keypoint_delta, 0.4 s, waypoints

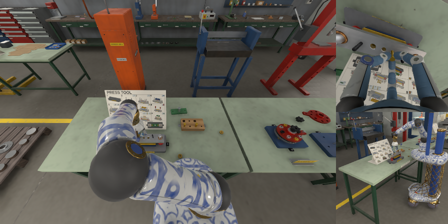R -176 613 334, -2 100 1, -98 -2 20, 8, tips 0 -11 146, 11 7 146, -11 6 146. Base. Head 0 50. Camera 1603, 0 76 65, 100 0 0

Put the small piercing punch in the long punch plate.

R498510504492500502507501499t500515491i482488487m519491488 B500500500 E499500
